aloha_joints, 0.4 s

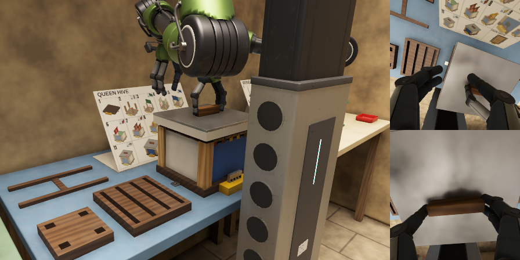R joints -40 -30 131 31 -75 127, 223 -30 237, 0 0 -100, 2 -100 0, 93, tips 0 -54 145, 12 56 147, -12 56 147. L joints -16 -33 143 35 -81 124, 276 96 307, 10 -5 -99, 26 -96 8, 46, tips 0 32 145, 12 -31 146, -12 -31 146. Torso joints 815. Base. Camera -465 643 455, 71 -64 -29, -66 -75 3
[-0.285, -0.579, 2.498, 0.604, -1.415, 2.158, 0.37, 0.000, 0.032, 0.145, 0.012, -0.031, 0.146, -0.012, -0.031, 0.146, -0.697, -0.527, 2.286, 0.545, -1.314, 2.221, 0.74, 0.000, -0.054, 0.145, 0.012, 0.056, 0.147, -0.012, 0.056, 0.147, 0.815, 0.000, 0.000, 0.000]

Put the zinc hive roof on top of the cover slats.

[-0.286, -0.579, 2.498, 0.604, -1.414, 2.158, 0.37, 0.000, 0.033, 0.145, 0.012, -0.031, 0.146, -0.012, -0.031, 0.146, -0.695, -0.530, 2.206, 0.558, -1.243, 2.174, 0.62, 0.000, -0.019, 0.141, 0.012, 0.025, 0.145, -0.012, 0.025, 0.145, 0.815, 0.000, 0.000, 0.000]
